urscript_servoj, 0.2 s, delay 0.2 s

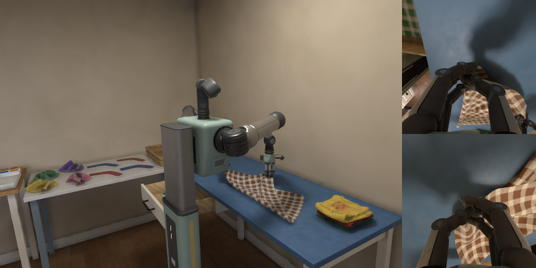R joints 102 -8 -122 65 -64 26 -68, 575 51 912, -3 -1 -100, -61 -79 3, 0, tips 0 0 140, 23 1 142, 0 15 147, -23 1 142. L joints 113 61 -122 135 -69 7 -18, 352 247 938, -9 -13 -99, 100 1 -10, 0, tips 0 -2 140, 23 6 141, 0 -13 149, -23 4 142. Torso joints 751. Base. Camera -656 -1152 1559, 50 84 -21, 85 -52 -5
servoj([1.7749, -0.1383, -2.1297, 1.1320, -1.1257, 0.4520, -1.1823]) # right
rq_move(255) # right
set_thumb([0.000, 0.000, 0.140]) # right
set_index([0.023, 0.001, 0.142]) # right
set_middle([0.000, 0.015, 0.147]) # right
set_ring([-0.023, 0.001, 0.142]) # right
servoj([1.9686, 1.0689, -2.1308, 2.3633, -1.1992, 0.1140, -0.3109]) # left
rq_move(255) # left
set_thumb([0.000, -0.002, 0.140]) # left
set_index([0.023, 0.006, 0.141]) # left
set_middle([0.000, -0.013, 0.149]) # left
set_ring([-0.023, 0.004, 0.142]) # left
set_torso([0.751])
set_base([0.000, 0.000, 0.0000])

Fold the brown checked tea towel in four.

servoj([1.8629, -0.0313, -2.0625, 1.2136, -1.1938, 0.4712, -1.1025]) # right
set_thumb([0.000, 0.012, 0.133]) # right
set_index([0.023, 0.000, 0.142]) # right
set_middle([0.000, -0.003, 0.141]) # right
set_ring([-0.023, -0.001, 0.141]) # right
servoj([2.0412, 1.0115, -2.0646, 2.3784, -1.2725, 0.1463, -0.1231]) # left
set_thumb([0.000, -0.013, 0.133]) # left
set_middle([0.000, 0.006, 0.141]) # left
set_ring([-0.023, 0.006, 0.141]) # left
set_base([0.000, 0.000, 0.0002])
